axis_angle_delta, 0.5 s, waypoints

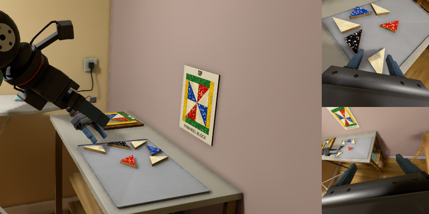R 466 -568 372, 74 32 -60, 31 -94 -12, 110. L 709 130 54, 48 -57 -67, -76 -65 0, 64. Base. Camera 310 -1188 540, 44 87 -24, 90 -44 7

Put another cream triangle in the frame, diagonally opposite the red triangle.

right position: 0.0 0.0 0.0; rotation: -0.69 -0.72 -0.05 0.1
left position: -0.5 -0.6 -0.6; rotation: 0.12 0.12 -0.99 0.5
base: 0.0 0.0 0.0
